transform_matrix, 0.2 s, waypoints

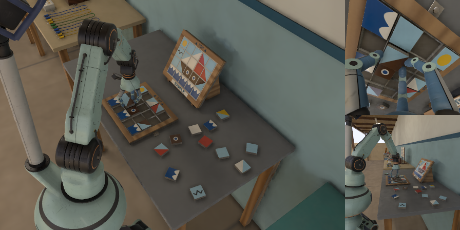R 415 195 41, -1 -3 -100, 94 -33 0, 37, tips 0 -53 146, 11 7 146, -11 7 147. Base. Camera -298 -577 1074, 54 40 -74, 60 -80 1
matrix: 0.333 0.943 -0.011 0.415 0.942 -0.333 -0.029 0.195 -0.031 0.000 -1.000 0.041; gripper: 0.037; thumb: 0.000 -0.053 0.146; index: 0.011 0.007 0.146; middle: -0.011 0.007 0.147
base: 0.000 0.000 0.000

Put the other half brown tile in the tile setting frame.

matrix: 0.334 0.943 -0.010 0.415 0.942 -0.334 -0.028 0.195 -0.030 0.000 -1.000 0.033; gripper: 0.022; thumb: 0.000 -0.045 0.146; index: 0.008 0.002 0.143; middle: -0.009 0.002 0.144
